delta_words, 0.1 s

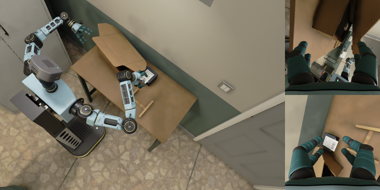R 127 1228 624, 61 74 29, -24 52 -82, 49, tips 19 -33 131, 19 33 131, -19 32 131, -19 -33 131. L -319 1322 1036, 77 46 -45, 52 -86 0, 112, tips 19 69 130, 19 -69 129, -19 -68 130, -19 69 129. Base. Camera 1486, 9 92 38, 99 -10 0

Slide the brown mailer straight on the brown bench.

R left 18 down 35 away 15 tipaway 6 ccw 13 tipleft 5 open 1t500500500i500500500m500501500r500500500 L right 26 down 31 away 14 tipaway 4 ccw 2 tipright 3 close 12t500488502i500510502m500511502r500489502 B500500500
